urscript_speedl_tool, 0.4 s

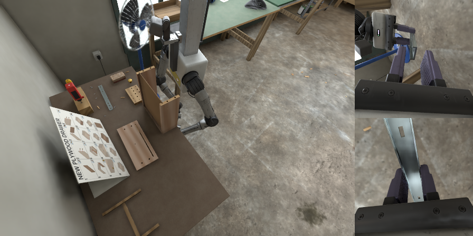R 45 1481 886, -19 76 -62, -96 -27 -3, 25. L 67 1394 764, 6 64 76, -19 76 -62, 28. Base. Camera 1700, 4 85 53, 100 -5 0

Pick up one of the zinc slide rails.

speedl(in_tool([0.000, 0.000, 0.001, 0.00, 0.00, 0.00]), a=5) # right
rq_move(253) # right
speedl(in_tool([0.001, -0.001, -0.021, 0.00, 0.00, 0.00]), a=5) # left
rq_move(178) # left
set_base([0.000, 0.000, 0.000])
